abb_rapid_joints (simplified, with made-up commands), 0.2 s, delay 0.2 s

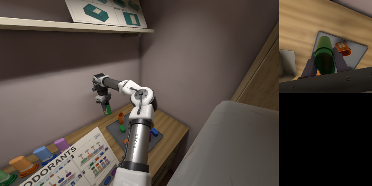R joints 60 111 -101 72 -67 86 -23, 803 -244 206, 0 0 -100, 54 -84 1, 35. Torso joints 685. Base. Head -42 31. Camera 237 -61 651, 64 -58 -51, -67 -74 0
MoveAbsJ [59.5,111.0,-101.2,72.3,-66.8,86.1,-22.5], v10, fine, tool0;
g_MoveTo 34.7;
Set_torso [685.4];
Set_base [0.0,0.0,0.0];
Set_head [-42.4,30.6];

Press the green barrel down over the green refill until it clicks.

MoveAbsJ [53.2,109.9,-96.3,81.6,-69.3,86.8,28.7], v400, fine, tool0;
g_MoveTo 24.6;
Set_torso [686.4];
Set_base [0.1,0.0,0.0];
